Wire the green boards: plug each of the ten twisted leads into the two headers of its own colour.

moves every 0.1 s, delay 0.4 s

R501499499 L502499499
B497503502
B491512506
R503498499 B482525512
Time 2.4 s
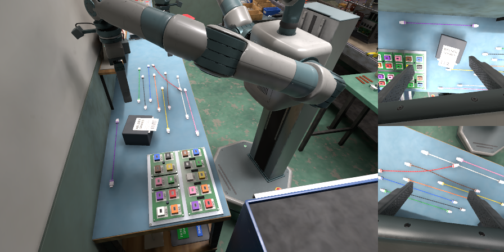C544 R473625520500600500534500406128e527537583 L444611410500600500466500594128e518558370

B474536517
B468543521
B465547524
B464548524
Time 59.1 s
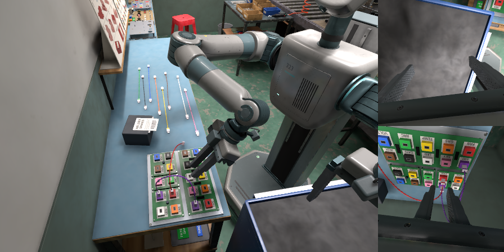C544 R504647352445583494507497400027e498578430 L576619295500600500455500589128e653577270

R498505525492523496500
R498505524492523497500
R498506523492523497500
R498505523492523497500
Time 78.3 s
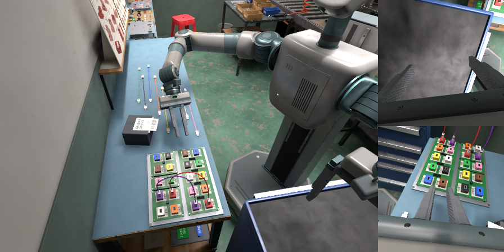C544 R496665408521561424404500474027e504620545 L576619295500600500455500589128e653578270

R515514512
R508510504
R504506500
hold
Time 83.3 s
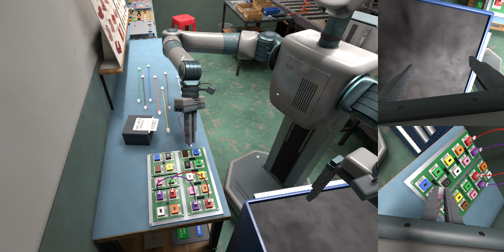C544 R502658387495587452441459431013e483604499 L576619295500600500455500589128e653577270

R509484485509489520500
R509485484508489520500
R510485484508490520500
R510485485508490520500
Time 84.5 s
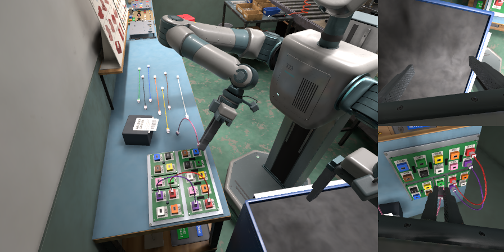C544 R510645369449581470501466406013e490577449 L576619295500600500455500589128e653577270

R492526475511495492500
R491522482512497487500
R491520485512498485500
R492520489509498487500
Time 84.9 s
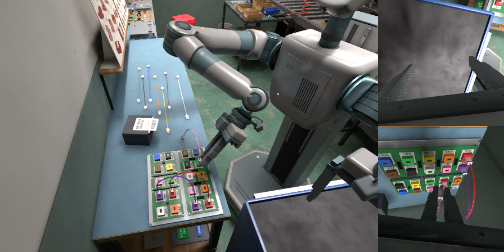C544 R509654356441576473513476404013e495580435 L576619294500600500455500589128e653577270

R493521492506499491500
R494517496503499495500
R496513499
R498507500
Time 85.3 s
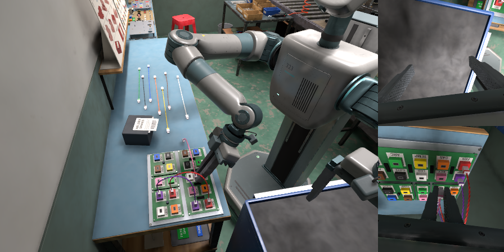C544 R505662349454587483513488402013e495585432 L576619295500600500455500589128e653577270

hold
hold
hold
hold
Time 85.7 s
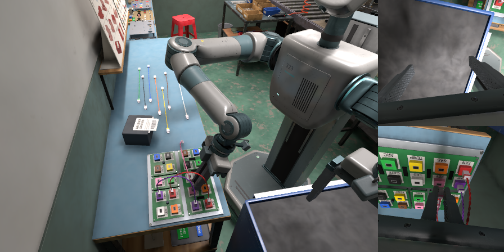C544 R503668347460590486514491401013e494589432 L576619295500600500455500589128e653577270

hold
hold
R501498502
hold
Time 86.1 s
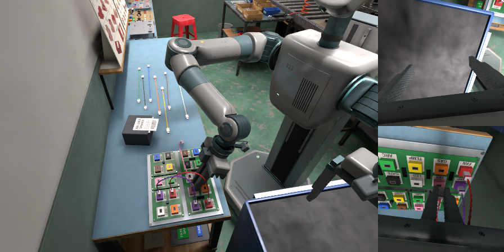C544 R503668347460590486514491401013e494589432 L576619295500600500455500589128e653577270

hold
R500499502
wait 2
R500502502500500501500
R499506502
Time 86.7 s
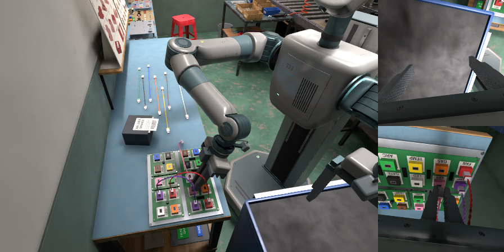C544 R503668347460590486514490401013e494589432 L576619295500600500455500589128e653577270

R499508502501500501500
R499507502
R498505503
R496503505
R496502506501500505500
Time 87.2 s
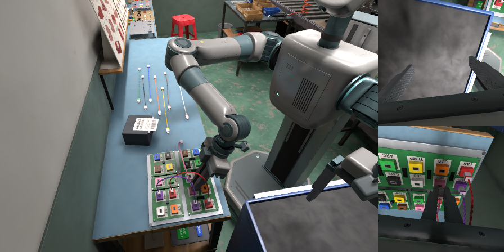C544 R503669347459590486514491401013e494590431 L576619295500600500455500589128e653577270

R497502505503501510500
R499502503505501514500
R499502502506501514500
R499504502505501510500
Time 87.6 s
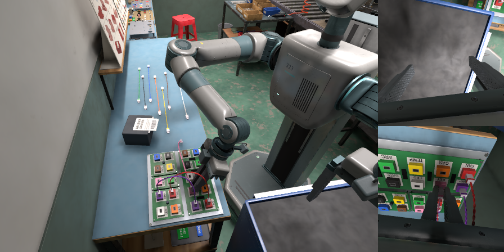C544 R502671348458590486514491401013e494591432 L576619295500600500455500589128e653577270

R499506501
R498507501
R498507501
R498507501
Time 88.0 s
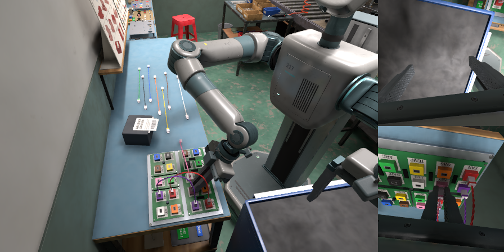C544 R503671348446584491514498401013e499589424 L576619294500600500455500589128e653577270

hold
hold
hold
hold
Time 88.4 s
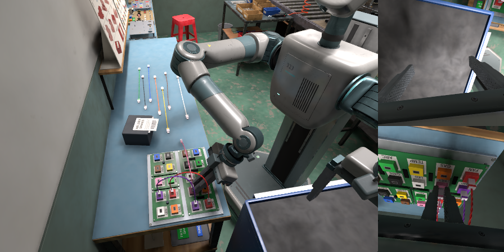C544 R503672348443582492514500401013e500589422 L576619295500600500455500589128e652577270

R498510501
R497513502
R497514502500500498500
hold
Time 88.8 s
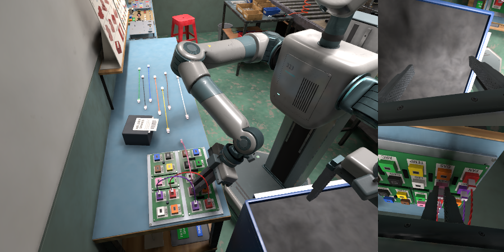C544 R503672348443582492514500401013e500590422 L576619295500600500455500589128e652577270

R498507502500500499500
R499503502
R499500502
R500497502500500500500
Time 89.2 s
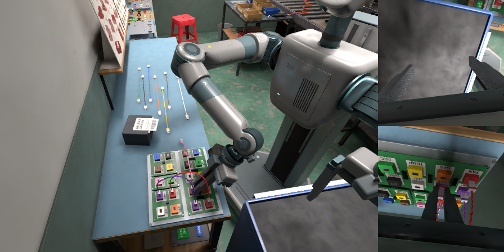C544 R503673348443582492514500401013e500590422 L576619295500600500455500589128e652577270

hold
hold
hold
R500497502500500501511
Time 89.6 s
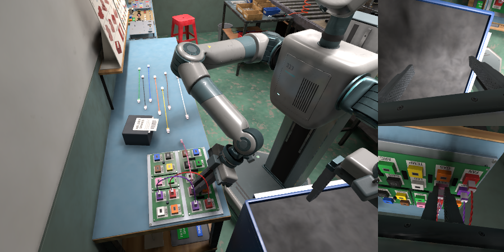C544 R503673348443582492514500401013e500590422 L576619295500600500455500589128e652577270

hold
hold
hold
R502497501
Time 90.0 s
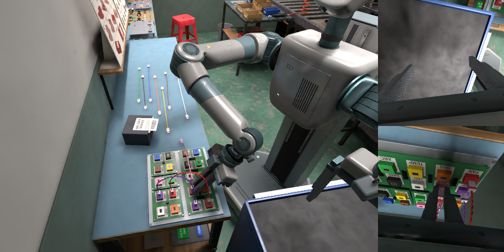C544 R503673348443582492514500401014e500590422 L576619295500600500455500589128e653577270

R504494501
R509486503500500500503
R517476504
R524465506
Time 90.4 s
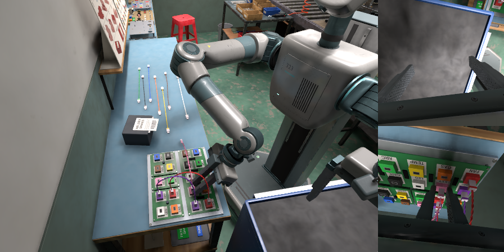C544 R503672348443582492514500401024e500589422 L576619295500600500455500589128e653577270

R531457508
R530456512499503499500
R523463518498507497500
R512475523497512495500
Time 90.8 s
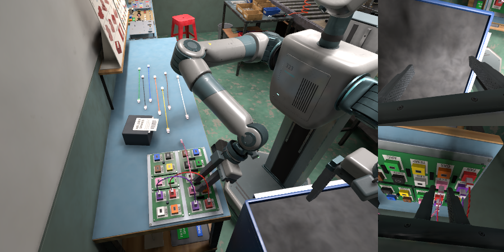C544 R508666349443582492514500401027e501585421 L576619295500600500455500589128e653577270

R501488528497517493500
R493496532496520492500
R490501533495522492500
R489501534495522492500
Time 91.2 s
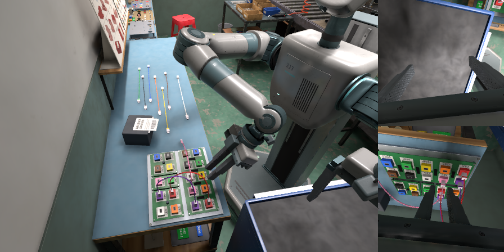C544 R516653353444583494508498400027e503577423 L576619295500600500455500589128e653577270

R489501534495522492500e486495528
R489501534495522491500e488489530
R489500534495522491500e487491533
R490501533495522491500e485500534
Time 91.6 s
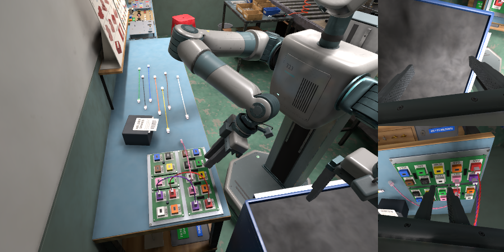C544 R513652364452588502483492402027e497578431 L576619295500600500455500589128e653577270

R489501533495522491500
R489501533495522492500
R489501534495522492500
R490501534495522492500
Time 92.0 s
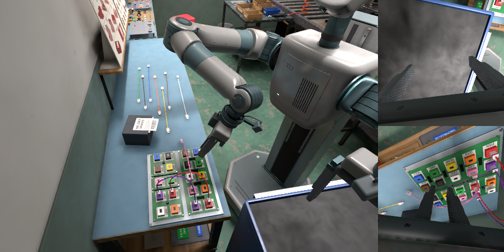C544 R510653375462592507458490410027e493575442 L576619295500600500455500589128e653577270

R489502534495522491500
R489501533495522491500
R489501533495522491500
R489501533495522492500
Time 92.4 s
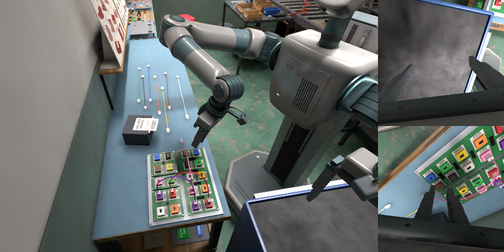C544 R506653386473596510435489425027e488578456 L576619295500600500455500589128e653577270

R489501534495522492500
R489502534495522492500
R489502534495522492500e497510549
R485505531496520492500e499509546
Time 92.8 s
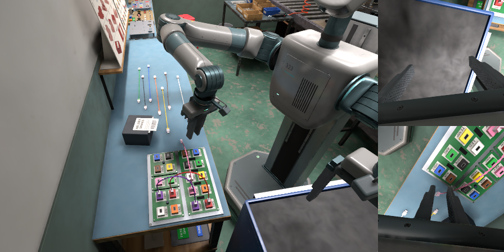C544 R503654397486599509417493445027e484581471 L576619295500600500455500589128e653578270

R480510528496517493500e500515541
R476519522497512495500e499525532
R474528516
R479530510500503499500
